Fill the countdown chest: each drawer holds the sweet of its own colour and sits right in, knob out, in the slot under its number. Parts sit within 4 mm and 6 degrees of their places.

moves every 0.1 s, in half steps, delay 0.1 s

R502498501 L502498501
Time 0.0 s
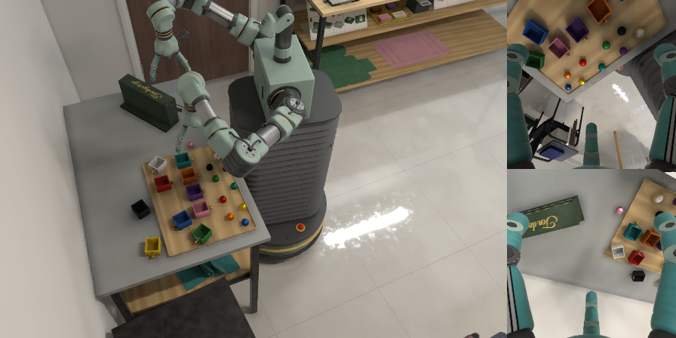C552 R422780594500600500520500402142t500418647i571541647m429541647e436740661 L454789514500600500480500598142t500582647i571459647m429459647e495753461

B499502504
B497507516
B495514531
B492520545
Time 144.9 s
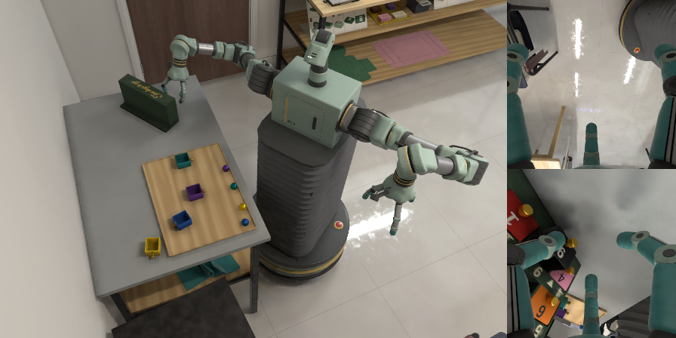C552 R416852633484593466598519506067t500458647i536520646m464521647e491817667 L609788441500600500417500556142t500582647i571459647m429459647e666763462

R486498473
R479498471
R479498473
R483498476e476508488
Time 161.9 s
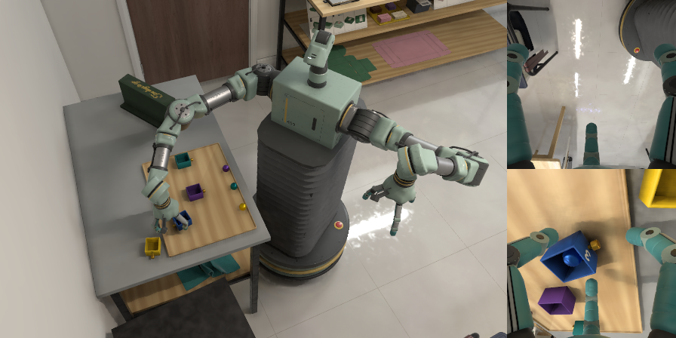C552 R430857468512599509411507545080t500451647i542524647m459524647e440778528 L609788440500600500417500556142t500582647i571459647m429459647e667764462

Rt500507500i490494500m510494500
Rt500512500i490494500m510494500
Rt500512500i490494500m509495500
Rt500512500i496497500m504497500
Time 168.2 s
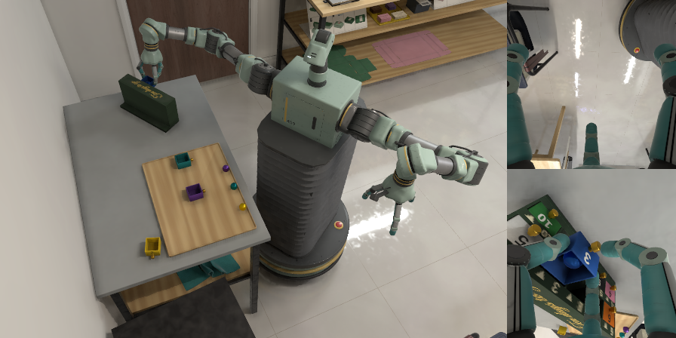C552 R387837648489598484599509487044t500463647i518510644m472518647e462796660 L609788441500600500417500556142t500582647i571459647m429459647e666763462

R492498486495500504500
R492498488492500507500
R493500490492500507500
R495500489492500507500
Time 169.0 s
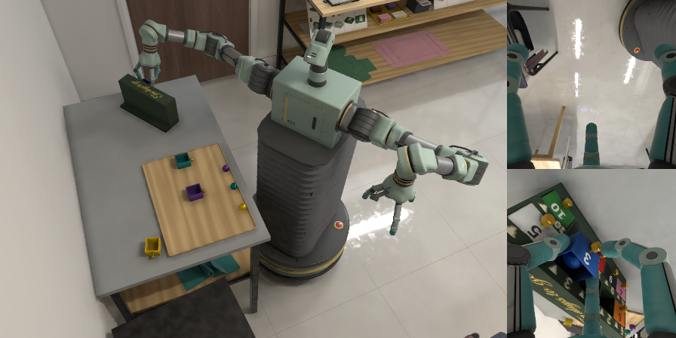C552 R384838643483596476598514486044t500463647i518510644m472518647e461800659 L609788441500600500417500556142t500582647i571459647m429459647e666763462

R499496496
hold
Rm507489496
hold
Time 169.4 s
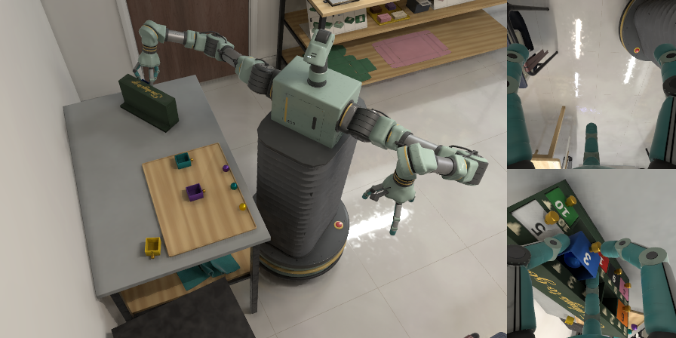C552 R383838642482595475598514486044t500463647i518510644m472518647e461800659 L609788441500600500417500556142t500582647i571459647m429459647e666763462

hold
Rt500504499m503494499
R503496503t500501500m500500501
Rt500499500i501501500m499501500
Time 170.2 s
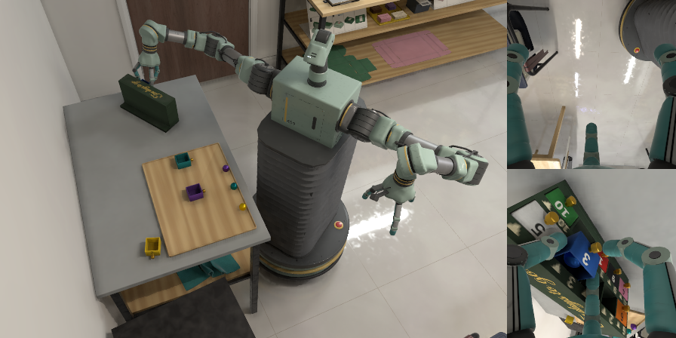C552 R384838643482595474598515487055t500458647i523513644m468520647e462800659 L609788441500600500417500556142t500582647i571459647m429459647e666763462

R517500528493486506500t500500501i512507502m495501500
R520500534493484506500t500503500i508504501
R522500531493482506500i504502501
R523498520495482506500
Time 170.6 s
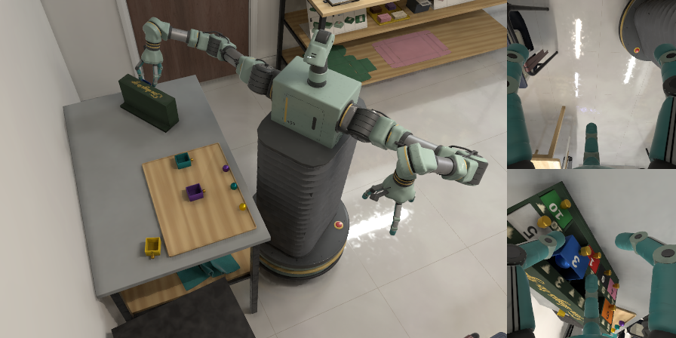C552 R387838648482593468598518496067t500458647i535520646m463521647e465801661 L609788441500600500417500556142t500582647i571459647m429459647e666764462

R526498509499482502500
R528496496500484500500
R525496486
R515498481500494500500
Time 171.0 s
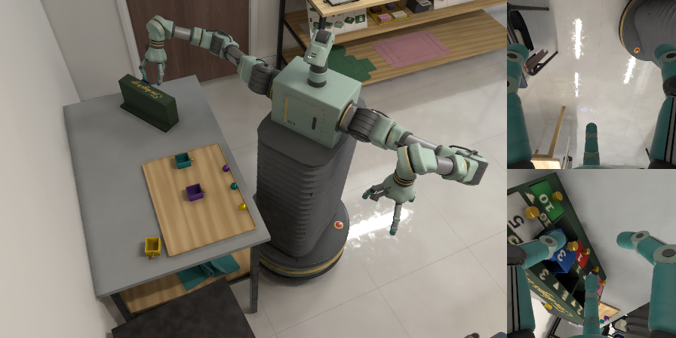C552 R391838648484593466598519505068t500458647i536521647m463521647e468801663 L609788441500600500417500556142t500582647i571459647m429459647e666764462

R502498479
R491498478
R487496477
R486498479e482504489
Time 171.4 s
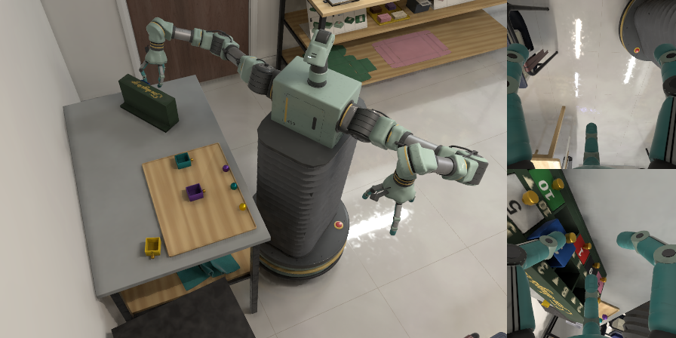C552 R390838644485593466598519507068t500458647i536521647m463521647e467801662 L609788441500600500417500556142t500582647i571459647m429459647e666764462

R489496483e485504490
R492496486e487504491
R495498491
R498498494
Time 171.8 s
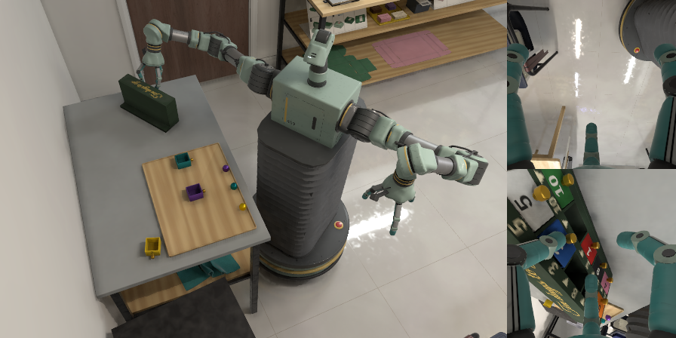C552 R388838641485593466598519507068t500458647i536521647m463521647e465802661 L609788441500600500417500556142t500582647i571459647m429459647e666763462

hold
hold
R514486521504500499500
R529470542509500495500t500499500
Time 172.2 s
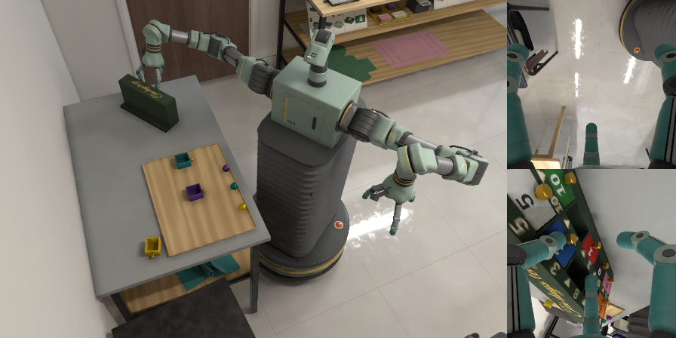C552 R388838641485593466598519507067t500459647i536521647m463521647e465801661 L609788441500600500417500556142t500582647i571459647m429459647e666764462

R536444550520500490500
R533420542530500487500e500420513
R526404530535500484500
R519400523537500483500
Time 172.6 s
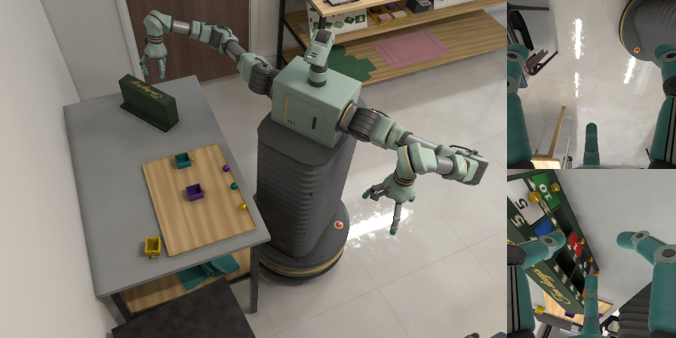C552 R394826650491598481599510509068t500458647i536521647m463521647e466788664 L609788441500600500417500556142t500582647i571459647m429459647e666764462

R513410517533500484500
R512426513528500488500
R509454508517500493500
hold
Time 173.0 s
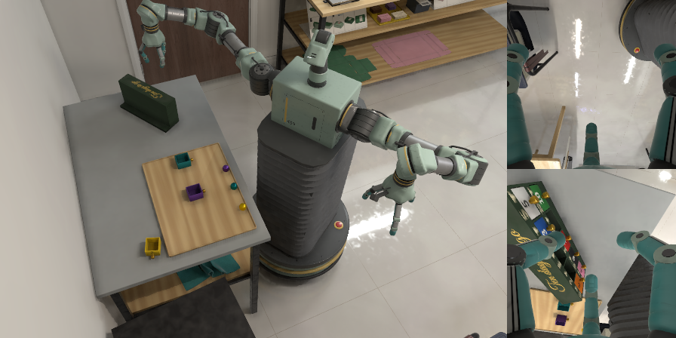C552 R396812653499600499600501510068t500458647i536521647m463521647e463773662 L609788441500600500417500556142t500582647i571459647m429459647e666764462

hold
R501498502
hold
B500499499
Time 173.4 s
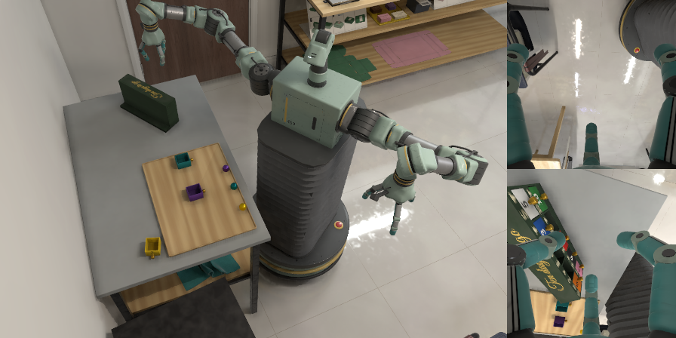C552 R396812653500600500600500510068t500458647i536521647m463521647e463772662 L609788441500600500417500556142t500582647i571459647m429459647e666764462

B498495489
B493487473
B488479456
B486474445
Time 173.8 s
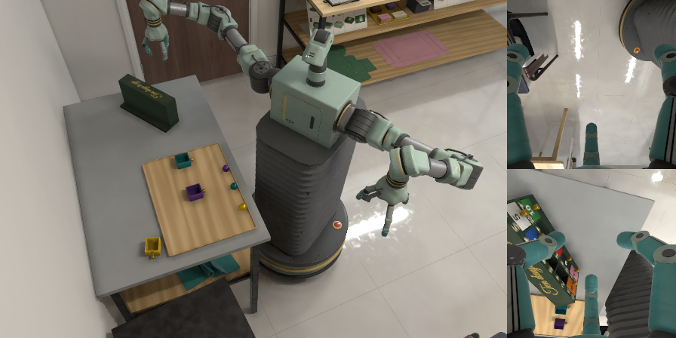C552 R401811668499600500600501503068t500458647i536521647m463521647e468772674 L598789441500600501421499562142t500582647i571459647m429459647e656764460

B485472441
B486474446
B489480458
B494489476
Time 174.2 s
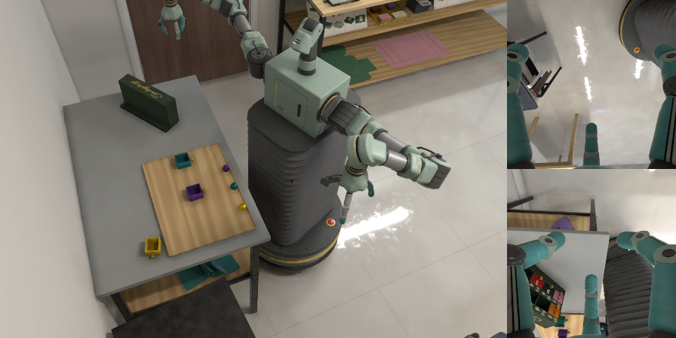C552 R413813706500600499599500487068t500458647i536521647m463521647e481772698 L572787451500600500432500573142t500582647i571459647m429459647e633764457

R507490490502500499500
hold
hold
hold
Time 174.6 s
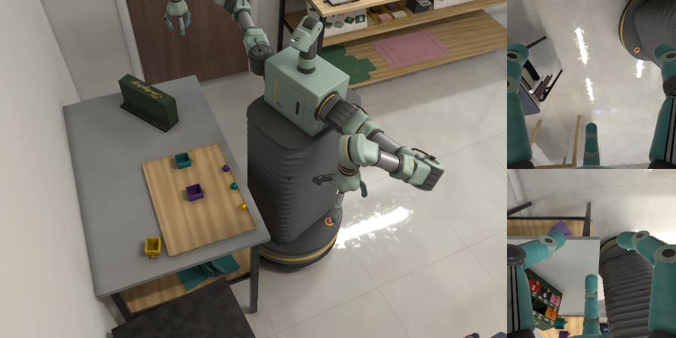C552 R416811706500600500599500485068t500458647i536521647m463521647e483772700 L571789450500600501433499574142t500582647i571459647m429459647e632764457

hold
hold
hold
hold
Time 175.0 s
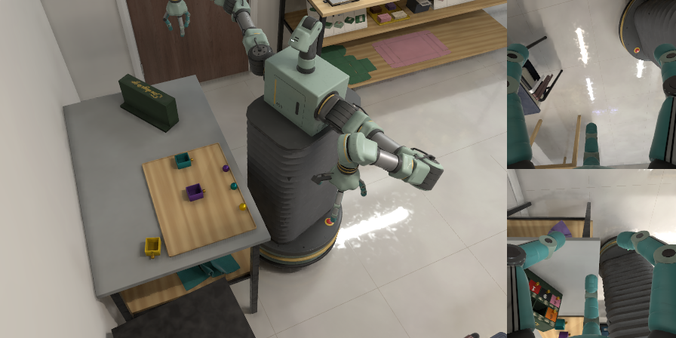C552 R416812708500600500599500485068t500458647i536521647m463521647e482772700 L571788451500600500433500574142t500582647i571459647m429459647e631764457

hold
R515504464500502500500t500493500i507504500m494504500e518498505
R528512431500506500500e530508510
R544520393502510499500
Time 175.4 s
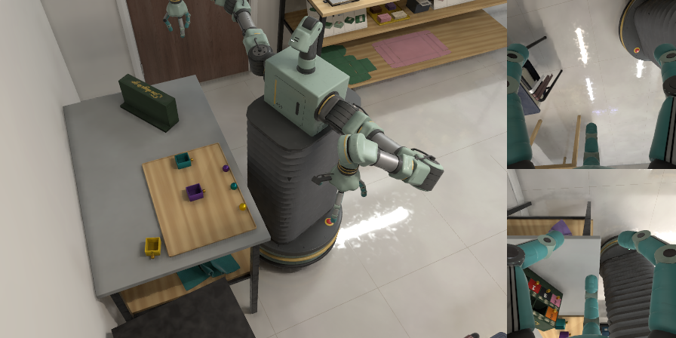C552 R417813702500600500599500484078t500453647i540523647m459524647e485772700 L571788451500600500433500574142t500582647i571459647m429459647e631764457

R549524375502512499500
R551526362501512498500
R546528359499514498500
R535530356499514498500
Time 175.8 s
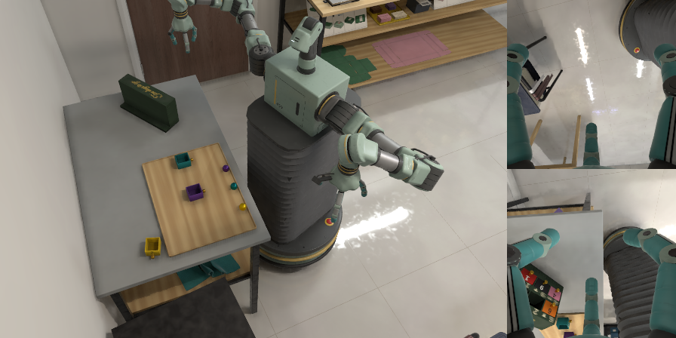C552 R426818678501600502597500476082t500451647i542524647m458525647e488778702 L571788450500600500433500574142t500582647i571459647m429459647e631764457

R524532355499514498500e448526486
R520532355499514496500
R520530355499514496500
R519528353499514498500
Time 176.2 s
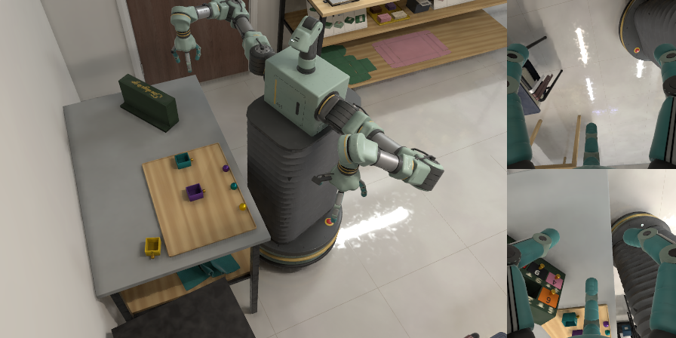C552 R430824652502600502595499468082t500451647i542524647m457525647e477783698 L571788450500600500433500574142t500582647i571459647m429459647e631763457

R519526353499514498500
R522526354499512498500
R524524355499512498500
R529524356499512498500
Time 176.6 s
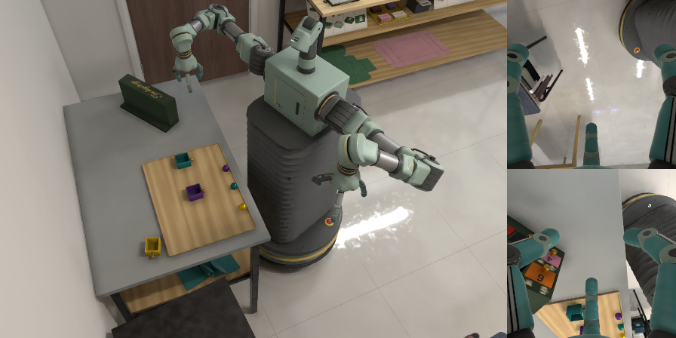C552 R434829625503600503592498461082t500451647i542524647m457525647e457784687 L571788450500600500433500574142t500582647i571459647m429459647e631764457

R533522357499512498500
R537522358499510498500
R543522356499510498500
R548522357499510498500e402480358
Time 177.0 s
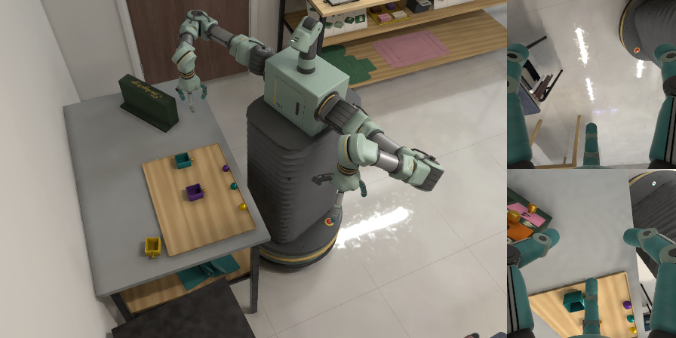C552 R440834599504600504589498455082t500451647i542524647m457525647e437780667 L571788450500600500433500574142t500582647i571459647m429459647e632764457

R553522359499510498500e413488346
R555522361498510499500e428494340
R560522364498510499500
R565522366499512498500
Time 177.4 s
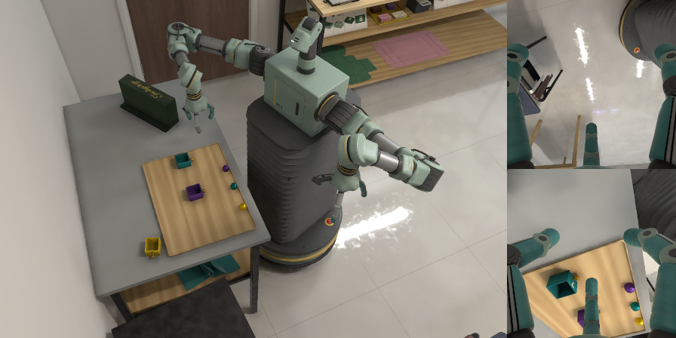C552 R450838574505600504586498449082t500451647i542524647m457525647e423778638 L571788450500600500433500574142t500582647i571459647m429459647e632764457

R570522369499512498500
R578524375499512496500
R586526383497512497500
R596532401498512499500
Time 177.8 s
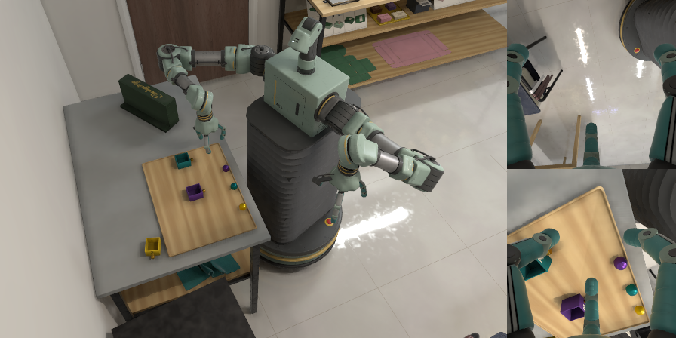C552 R463843551507600504582497443082t500451647i542524647m457525647e420783606 L571788450500600500433500574142t500582647i571459647m429459647e632764457

R599538419499512498500
R578546446
R549548469499506498500
R520536490
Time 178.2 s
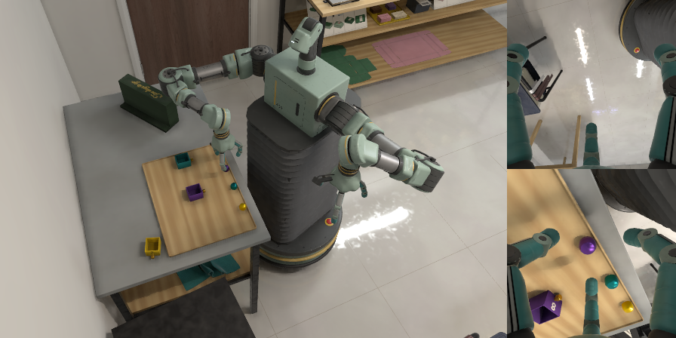C552 R478851539508600504579497438082t500451647i542524647m457525647e424792586 L571788450500600500433500574142t500582647i571459647m429459647e632764457

hold
R501502502
R501498502
hold
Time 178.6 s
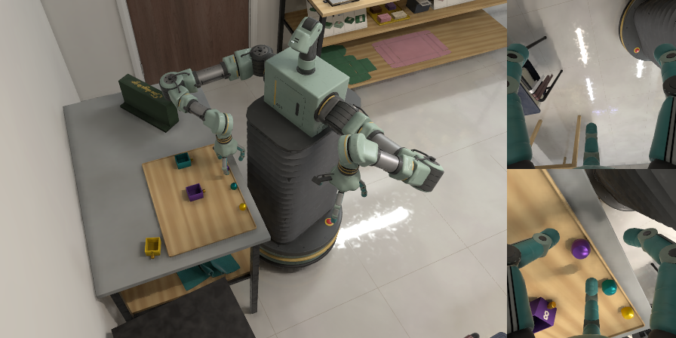C552 R479853538508600504578496438082t500451647i542524647m457525647e425794586 L571788450500600500433500574142t500582647i571459647m429459647e632764457

hold
hold
R499498504
R497498505
hold
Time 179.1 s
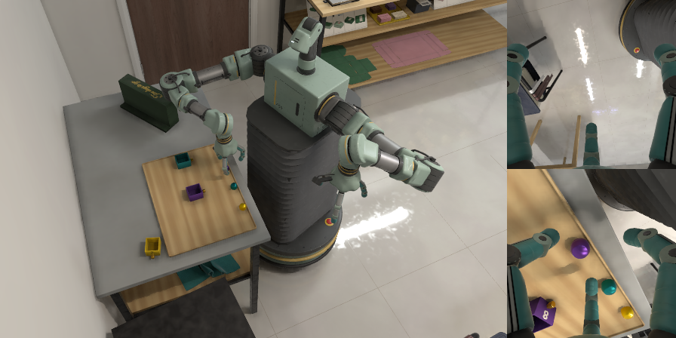C552 R479853538508600504578496438082t500451647i542524647m457525647e425794586 L571788450500600500433500574142t500582647i571459647m429459647e632764457

R499498504
hold
hold
R501510502498500501500t500508500i493496500m507496500
R501522502t500512500i490494500m510494500
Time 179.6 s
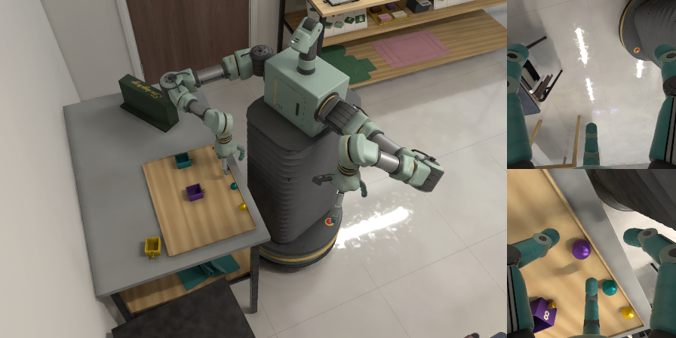C552 R478853539508600504578496438082t500451647i542524647m458525647e425794586 L571788450500600500433500574142t500582647i571459647m429459647e632764457

R499528502t500512500i490494500m510494500
R499526502t500513500i489494500m511494500
R499518502t500513500i489494500m511493500
R501510502t500513500i489494500m511493500
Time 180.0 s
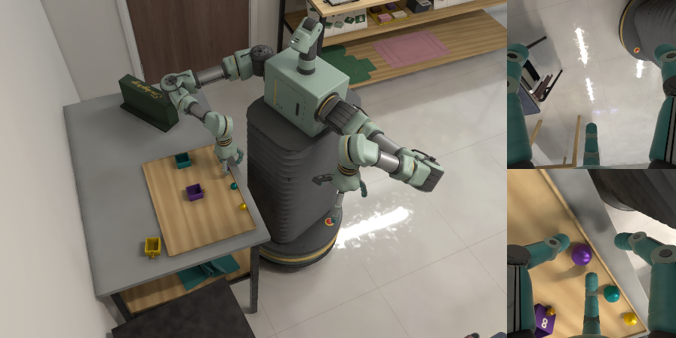C552 R478858539508600503578496438052t500467647i530517647m470518647e425798587 L571788450500600500433500574142t500582647i571459647m429459647e632764457

R501504502t500513500i489494500m511493500
Ri489494500m512493500
Rt500502499i498499499m503499499
Rt500504497i498498497m506496496
